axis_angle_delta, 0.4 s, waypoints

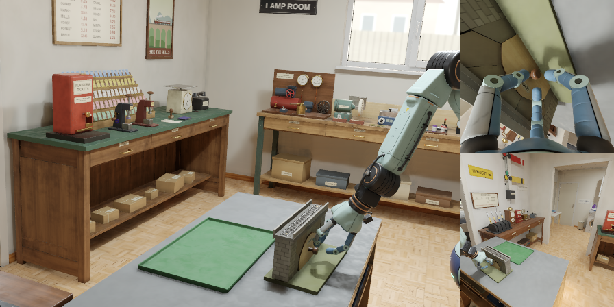R 463 236 76, 52 -7 -85, -31 91 -27, 31, tips 0 -24 147, 20 11 146, -21 11 146. Base. Camera 307 1547 615, 32 -92 -22, -94 -34 6

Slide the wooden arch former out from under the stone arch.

position: 1.7 -0.1 -2.4; rotation: 0.10 -0.11 -0.99 0.4; gripper: 2.1; thumb: 0.0 0.6 0.0; index: -0.4 -0.2 0.1; middle: 0.4 -0.2 0.1
base: 0.0 0.0 0.0
